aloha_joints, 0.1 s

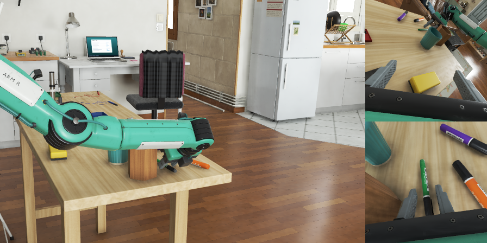R joints 48 11 -26 39 -106 88 -97, 716 -131 17, -13 73 -67, 99 17 -1, 35. L joints -22 7 16 130 -108 71 -32, 416 206 129, 59 -73 -34, -60 -68 43, 110. Torso joints 706. Camera 213 -1300 491, 41 88 -25, 91 -42 4
[-0.378, 0.116, 0.286, 2.272, -1.880, 1.238, -0.560, 1.00, 0.845, 0.195, -0.451, 0.685, -1.843, 1.535, -1.687, 0.32, 0.706]

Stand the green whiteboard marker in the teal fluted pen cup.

[-0.377, 0.116, 0.286, 2.270, -1.880, 1.238, -0.560, 1.00, 0.848, 0.191, -0.454, 0.672, -1.843, 1.529, -1.695, 0.32, 0.706]
